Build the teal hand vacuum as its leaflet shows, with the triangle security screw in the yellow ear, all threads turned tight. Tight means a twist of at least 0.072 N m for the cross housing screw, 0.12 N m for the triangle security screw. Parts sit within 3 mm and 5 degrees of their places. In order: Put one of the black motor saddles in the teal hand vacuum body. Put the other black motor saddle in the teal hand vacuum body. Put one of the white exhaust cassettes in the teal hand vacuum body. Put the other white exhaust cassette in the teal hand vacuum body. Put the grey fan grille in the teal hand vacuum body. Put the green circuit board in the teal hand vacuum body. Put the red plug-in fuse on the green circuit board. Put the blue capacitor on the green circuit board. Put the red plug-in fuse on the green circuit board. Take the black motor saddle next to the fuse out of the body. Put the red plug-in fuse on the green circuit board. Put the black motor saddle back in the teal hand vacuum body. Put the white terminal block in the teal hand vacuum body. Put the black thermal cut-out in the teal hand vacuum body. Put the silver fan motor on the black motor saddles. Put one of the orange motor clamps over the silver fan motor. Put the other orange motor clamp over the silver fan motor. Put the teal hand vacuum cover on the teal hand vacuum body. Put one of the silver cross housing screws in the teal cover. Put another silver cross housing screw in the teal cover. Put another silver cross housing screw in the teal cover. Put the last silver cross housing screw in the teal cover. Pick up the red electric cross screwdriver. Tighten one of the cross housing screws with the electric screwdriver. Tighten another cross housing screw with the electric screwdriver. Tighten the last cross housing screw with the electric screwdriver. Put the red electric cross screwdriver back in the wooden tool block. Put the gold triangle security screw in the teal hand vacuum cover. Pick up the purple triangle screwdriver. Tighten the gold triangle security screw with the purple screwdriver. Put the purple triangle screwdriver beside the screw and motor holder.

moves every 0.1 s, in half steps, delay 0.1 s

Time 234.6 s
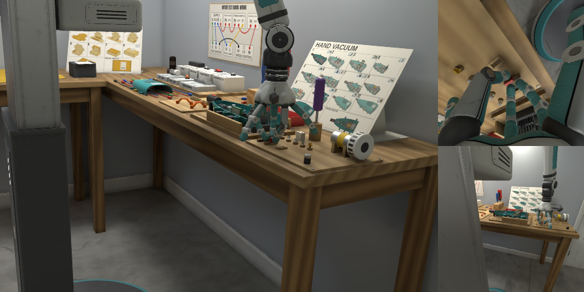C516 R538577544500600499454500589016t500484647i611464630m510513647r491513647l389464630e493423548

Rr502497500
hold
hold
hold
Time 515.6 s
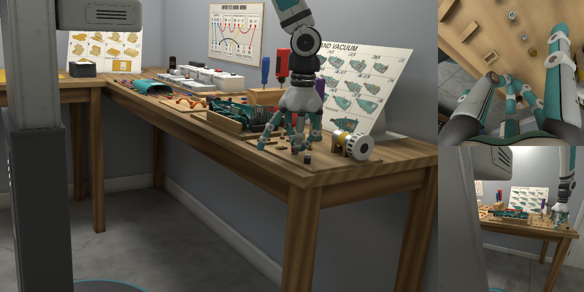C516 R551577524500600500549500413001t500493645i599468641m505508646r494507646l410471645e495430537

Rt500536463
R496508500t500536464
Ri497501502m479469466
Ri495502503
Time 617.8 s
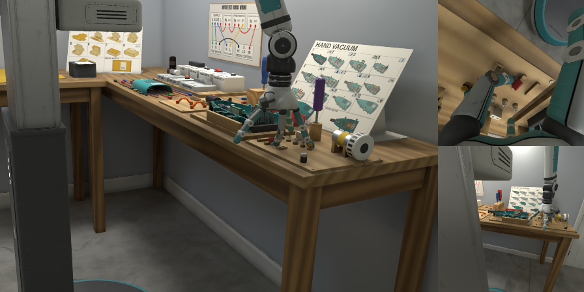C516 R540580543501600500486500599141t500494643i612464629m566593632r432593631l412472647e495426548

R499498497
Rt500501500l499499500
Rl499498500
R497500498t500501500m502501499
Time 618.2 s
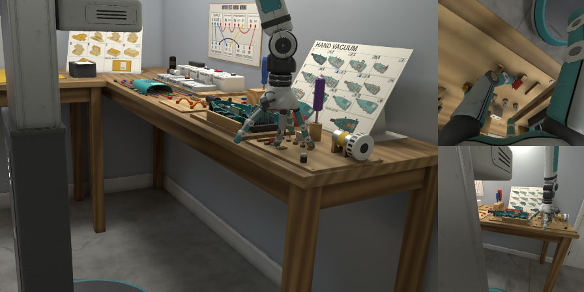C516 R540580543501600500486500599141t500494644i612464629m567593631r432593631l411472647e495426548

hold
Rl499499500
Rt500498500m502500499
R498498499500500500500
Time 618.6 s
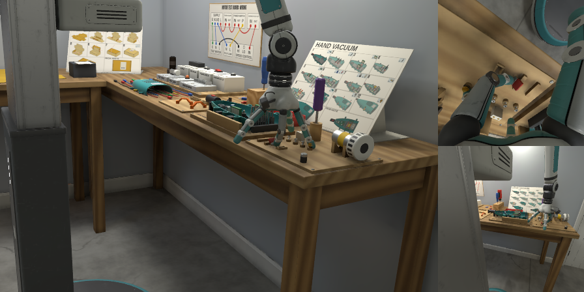C516 R540580543501600500486500599141t500494644i612464629m567594632r432593631l411471646e495426547

R499498497t500499500
hold
R499498497t500501500l499499499
R498498496m501500500
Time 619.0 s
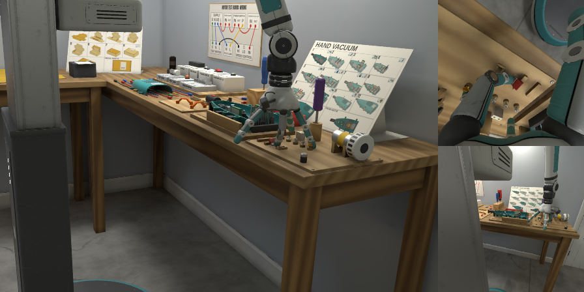C516 R541580543501600500487501599142t500493644i612464629m567594631r432593631l410471646e495426547

hold
hold
R498498499500500500500
Rl499499499
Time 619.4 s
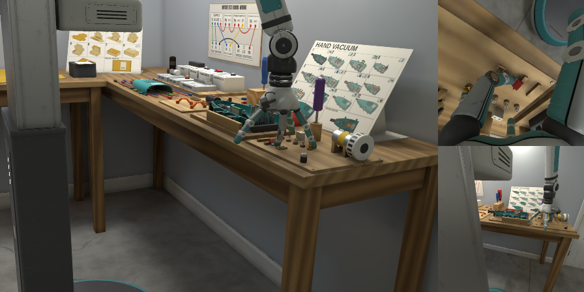C516 R541580542500600500487501599142t500494644i612464629m567595631r432593631l409471645e495426547

R497494501
R497490501
R498482499
R498476499
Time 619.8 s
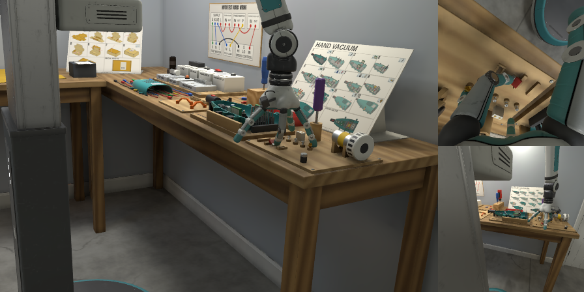C516 R541579542501600499487501599142t500494644i612464629m567594632r432593631l408470644e494425547

R497472501l499500499
R497468501
R498468499m501500500
R498472499l498499499
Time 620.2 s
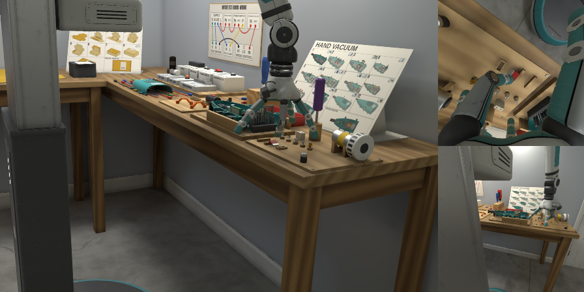C516 R540572542501600499487501599142t500494644i612464629m568594631r432593631l407470643e491420547

R500482500l498499499
Rl498499499
Rm499500500l498500499
hold
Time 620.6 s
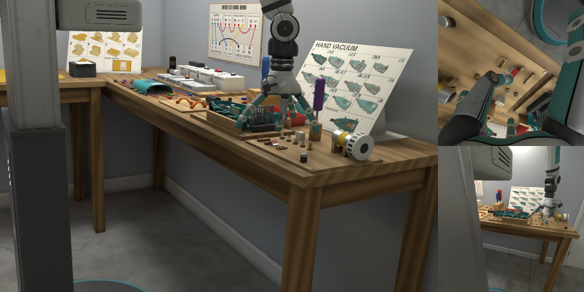C516 R541570542500600500487501599142t500494644i612464629m567594632r432593631l405469642e490419548

Rl498500499
R497504498501490498500
R498512496501476494500
R497516493501470494500
R498516492501470494500
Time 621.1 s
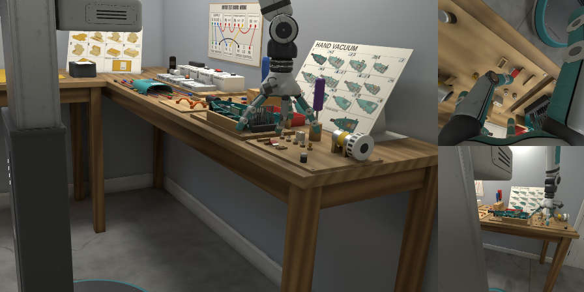C516 R541572542503600500475500597142t500494644i612464629m567594631r432593631l404469642e491420547

R498516492501470494500
R497516493501470494500
R498516496502480497500
R498518499
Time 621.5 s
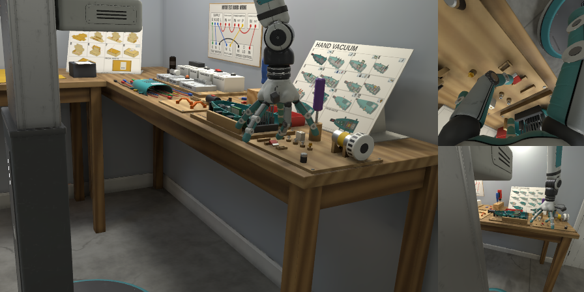C516 R541576540506600503455501589142t500494644i612464629m567594631r432593631l404469642e492422545

R498516499
R500512500
R497508501
R497504501
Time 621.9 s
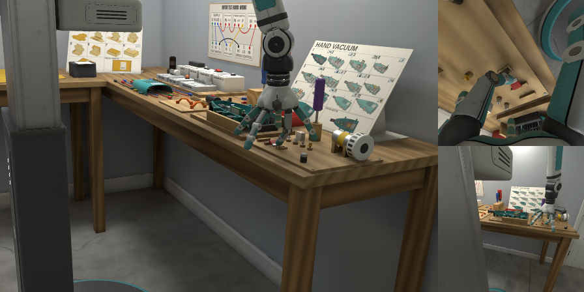C516 R541580540506600503454500589142t500494644i612464629m567594631r432593631l404469642e494425544

R496502502
R495500504
R495498504
R495498504
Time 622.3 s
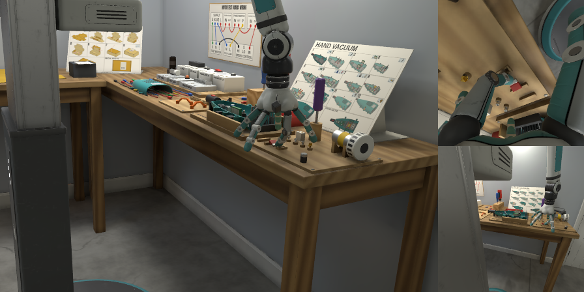C516 R540580541506600503454500589142t500494643i612464629m567594631r432593631l404469642e494425545

R497498505
R496498507
R495498504
R495498504
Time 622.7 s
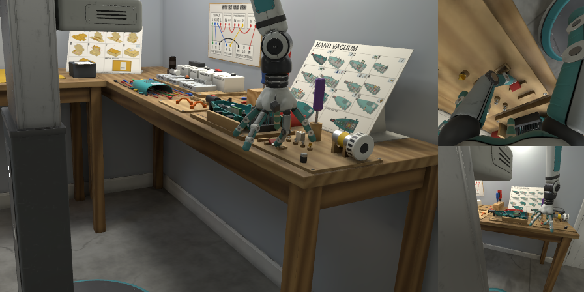C516 R540580542506600503454500589142t500494643i612464629m567594631r432593631l404469642e494425545

hold
R496498502
R496498502
hold
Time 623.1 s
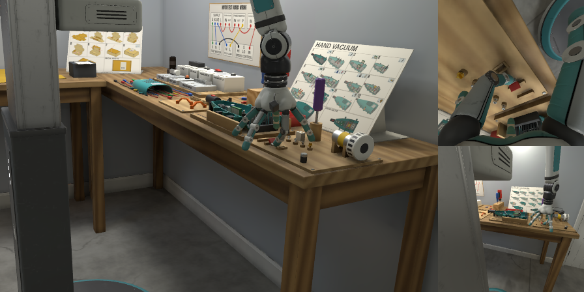C516 R539580543506600503454500589142t500494643i612464629m567594631r432593631l404469642e494425546

hold
R498500499
hold
R499500502
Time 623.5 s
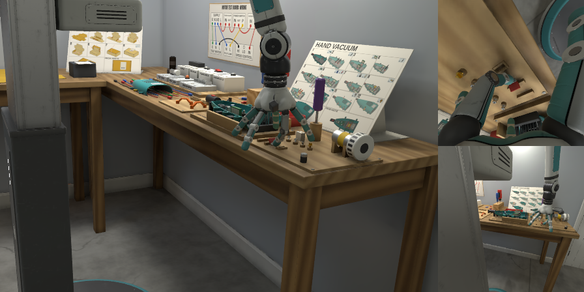C516 R539580543506600503454500589142t500494643i612464629m567594631r432593631l404469642e494425546

R498500503
R496500502
R496500502
hold
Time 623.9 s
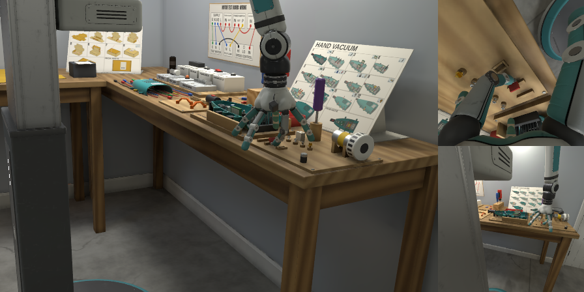C516 R539580543506600503454500589142t500494643i612464629m567594631r432593631l404469642e494425546

hold
hold
hold
hold
R497498501t500499500
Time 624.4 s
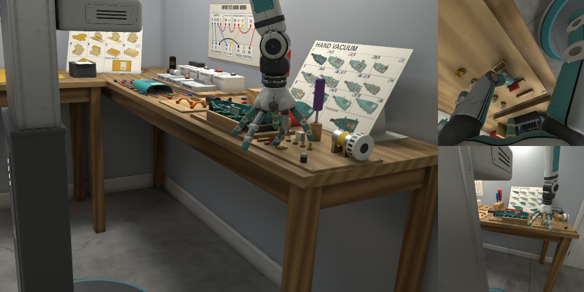C516 R539580543506600503454500589142t500494643i612464629m567594631r432593631l404469642e494425546

hold
R496498502
hold
Rt500501500
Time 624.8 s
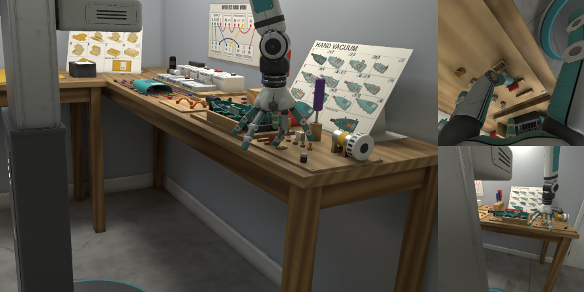C516 R539580544506600503454500589142t500493643i612464629m567594631r432593631l404469642e494424546

hold
hold
R499500502l499499499
R501500503t500501499
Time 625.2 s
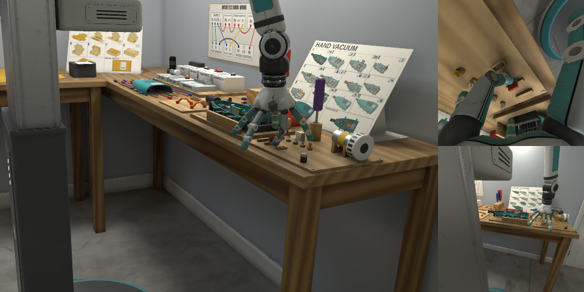C516 R539580544506600503454500589142t500494643i612464629m567594631r432593631l404469642e494425546

R502498504t500502499l498499499
Rl498499498
R497498501l498500499
R494500499l499500499
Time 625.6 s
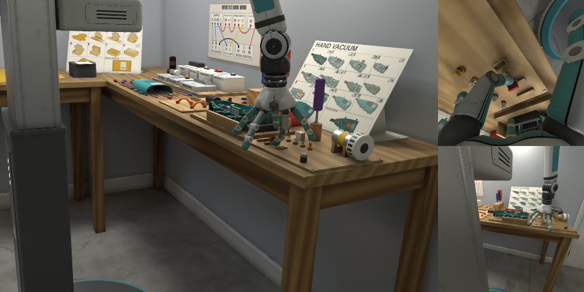C516 R540580544506600503454500589141t500495643i612464629m567594631r432593631l402468640e494425547

R492500498t500500499l497499498
R491498499
R494498501t500499500
R499498502l498499498
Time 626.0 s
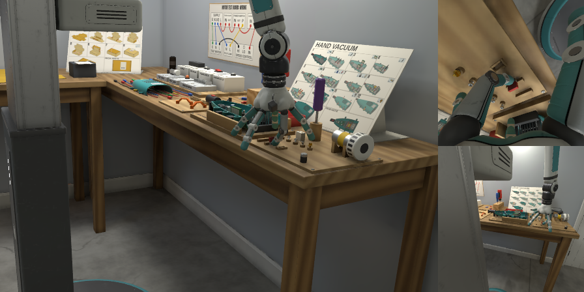C516 R538580544506600503454500589142t500494643i612464629m567594631r432593631l400467639e494424546

Rl498499498
Rt500501501l498499498
Rl497499498
Rl497499498
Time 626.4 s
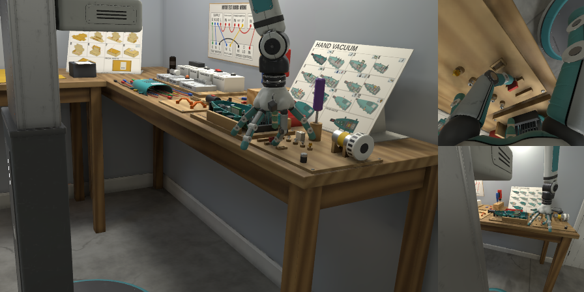C516 R539580544506600503454500589142t500494643i612464629m567594631r432593631l398466637e494424547

R499500502t500502500l497499498
Rt500501499l497500498
Rt500499500l498500498
Rt500498501l498500498
R497500501t500498501l498499498
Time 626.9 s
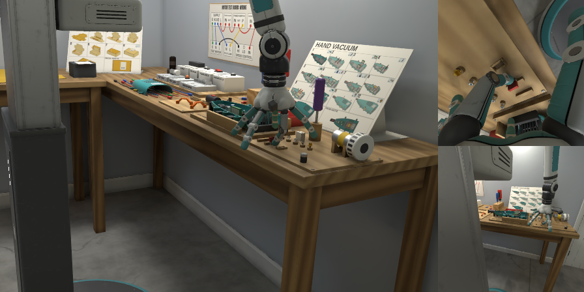C516 R539580544506600503454500589142t500494644i612464629m567594631r432593631l394466634e494424547

Rl497499498
Rl497499498
Rt500498500l497499498
hold
Rt500499500
Rt500501500l499500499
Rt500503499
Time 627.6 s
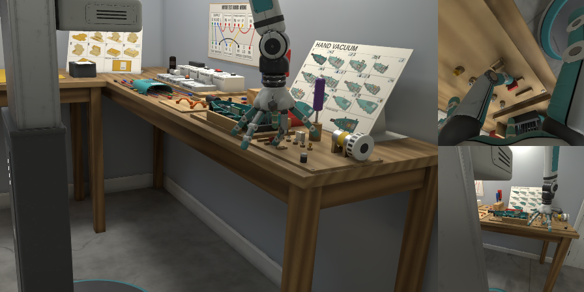C516 R539580544506600503454500589143t500493643i612464629m567594631r432593631l389464631e494424547

hold
Rt500503499l499499499
Rt500503499
hold
Rl499500499
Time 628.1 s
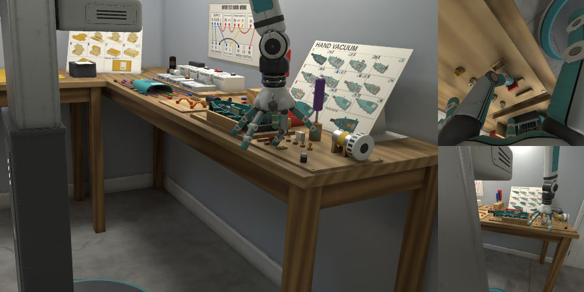C516 R539580544506600503454500589141t500495643i612464629m567594631r432593631l388463629e494424547

Rt500502499l499500499
Rt500500499
Rt500499500
Rt500498500
Rt500499500
hold
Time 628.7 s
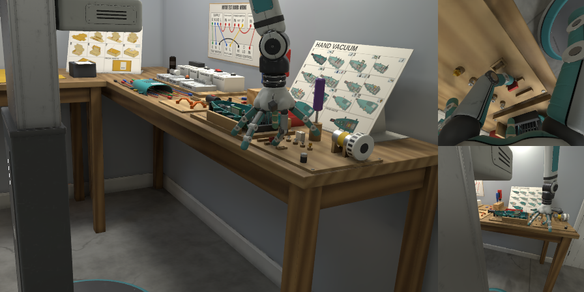C516 R539580544506600503454500589142t500493643i612464629m567594631r432593631l387463628e494425547

Rt500502500
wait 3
Rt500502499
hold
hold
Rt500501499
hold
Rt500500499
hold
hold
Rt500502500
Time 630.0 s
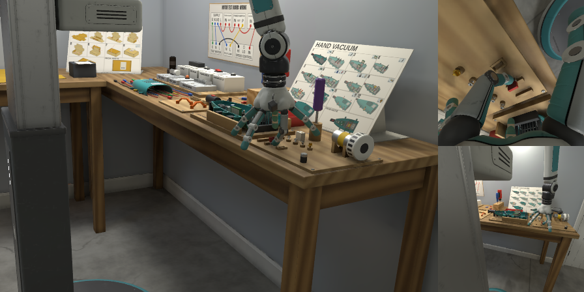C516 R539581544506600503454500589142t500493643i612464629m567594631r432593631l387463628e494425547

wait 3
Rt500502499
Rt500501499
hold
Rt500499500
hold
R498498499
Rt500501500
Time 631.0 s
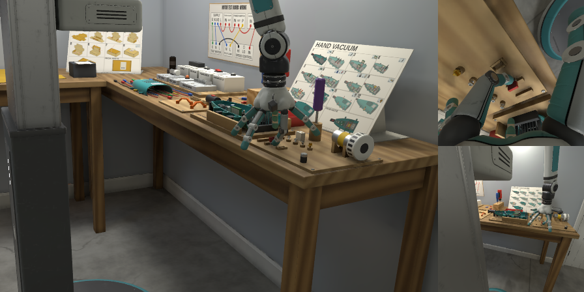C516 R539580544506600503454500589142t500494643i612464629m567594631r432593631l387463628e494424547

R499498497t500502499
hold
hold
R499498497
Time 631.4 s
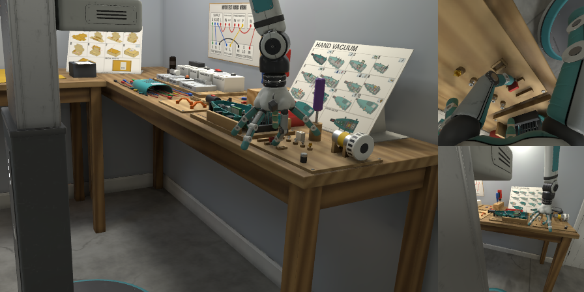C516 R539580544506600503454500589141t500495643i612464629m567594631r432593631l387463628e494425546

Rt500500499
R499498497t500499500
R501498498
R502498497t500500501
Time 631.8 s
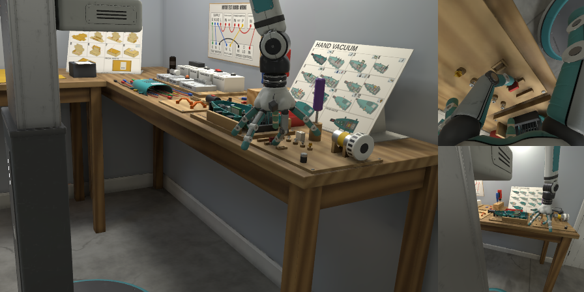C516 R539580543506600503454500589142t500494642i612464629m567594631r432593631l387463628e494425546

R500498496
R500496496
R499496497t500499500
Rt500499500
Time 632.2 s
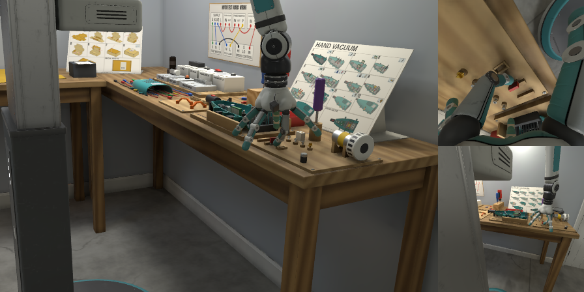C516 R540580543506600503454500589141t500495643i612464629m567594631r432593631l387463628e494425546

R498498499
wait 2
R499492497t500500501
R500484496
R499476497
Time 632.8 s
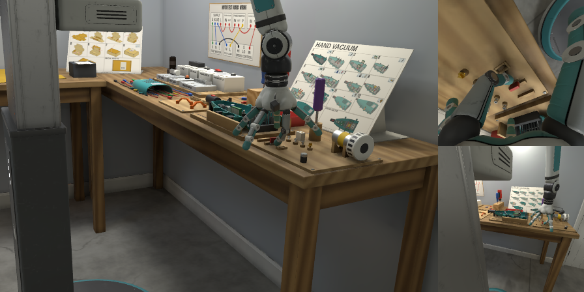C516 R540579542506600503454500589142t500494644i612464629m567594631r432593631l387463628e493424545

R498474499
R496476502499498502500
R494482506498498503500
R495484509497500505500
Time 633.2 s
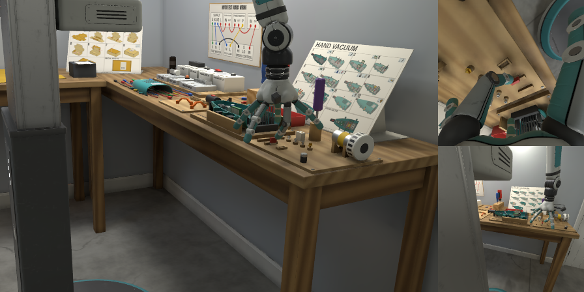C516 R540574542506600503453500588142t500494644i612464629m567594631r432593631l387463628e491420546

R494484506496500507500
R494486506499498506500
R494490506499498506500
R495494504
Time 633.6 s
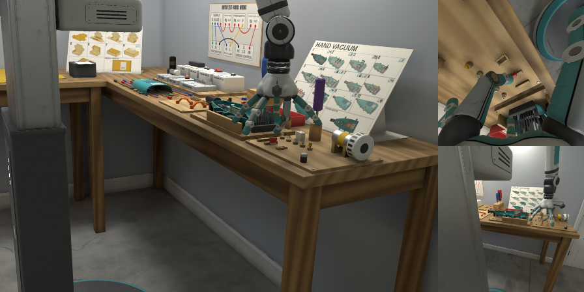C516 R539572544501600501452500588142t500494644i612464629m567594631r432593631l387463628e490419548

hold
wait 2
Rt500497501i496501503m499496503r502497503l503501503
Rl504501503
Rt500495502i496501503m498496503r502497503l504501503
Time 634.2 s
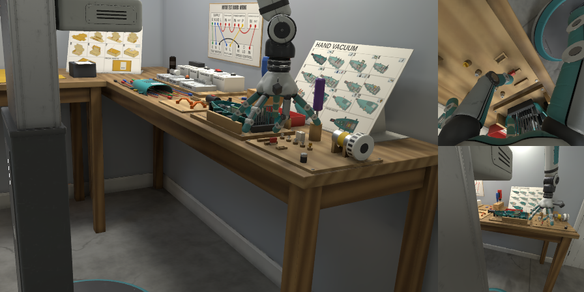C516 R539571544500600500452500588141t500492645i610464630m567593632r433592632l388464629e490419548

Rt500494503i496501503m498497503r503497503l504501503
Rt500493503i496501503m497497503r503497503l504501503
Rt500493503i496501503m497497503r503496503l504502503
Rt500493503i496501503m497496503r502496503l504502503
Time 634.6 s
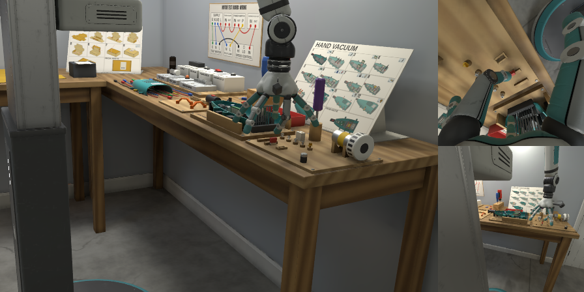C516 R539571544500600500452500588140t500485648i606466634m564589636r436589635l393465633e490419548

Rt500493502i496501503m498496503r502496503l504502503
Rt500493502i496501503m498496503r502496503l504501503
Rt500493502i496502503m497496503r503496503l504501503
Rt500493502i496502503m497496503l504501503
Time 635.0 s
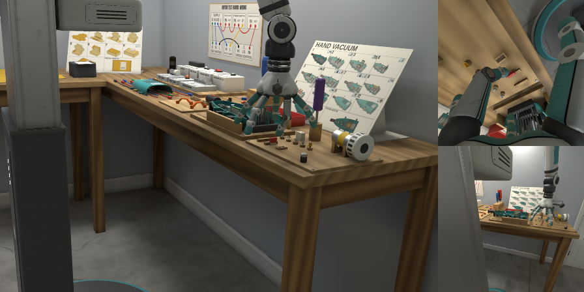C516 R539571544500600500452500588139t500477650i602467637m562584639r438584639l397467636e490419548

Rt500493502i496502503m497496503r503496503l504501503
Rt500493502i496501503m497496503r503496503l504501503
Rt500493501i496501503m497496502l504501503
Rt500493501i496501502m497496502r503496502l504501503
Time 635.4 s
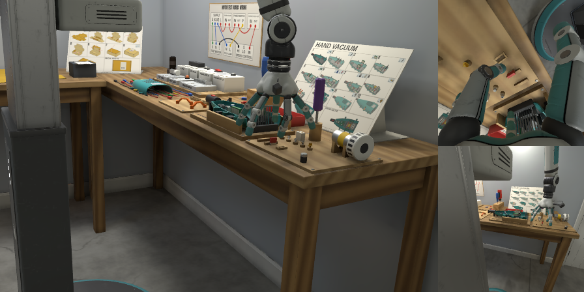C516 R539571544500600500452500588137t500469653i597469640m558580643r442580642l402468640e490419548

Rt500493501i496501502m497496502r503496502l504502503
Rt500493501i496501502m497496502r503496502l504502502
Rt500493501i495501502m497496502r503496502l504502502
Rt500493501m497496502r503496502l505501502
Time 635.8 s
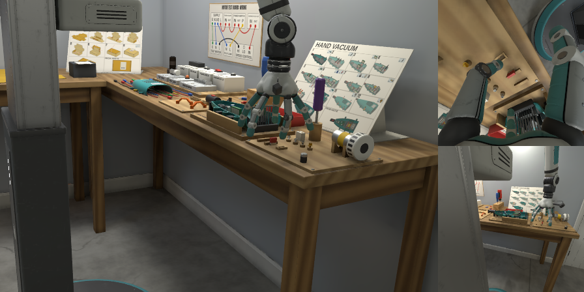C516 R539571544500600500452500588135t500460654i593470642m555575645r445576644l406470643e490419548

Rt500493501i496502502m497496502r503496502l505501502
Rt500493500i496502502m497496502r503496502l505501502
Rt500493500i496502502m497496502r503496502l505501502
Rt500493500i495501502m497496502r503496502l505502502
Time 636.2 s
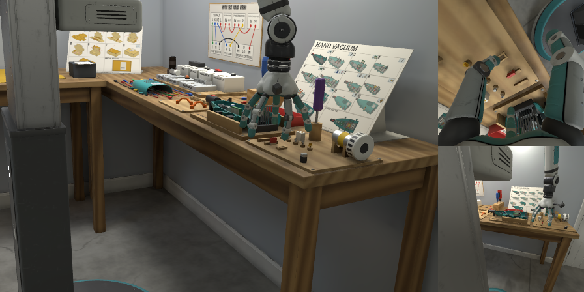C516 R539571544500600500452500588134t500452655i588472645m552571647r448571646l412471645e490419548

Rt500493500i495501502m497496502r503496502l505502502
Rt500493500i495501502m497496502r503496502l505502502
Rt500493499i495502502m497496501r503496501l505502502
Rt500493499i495502502m497496501r503496501l505501502
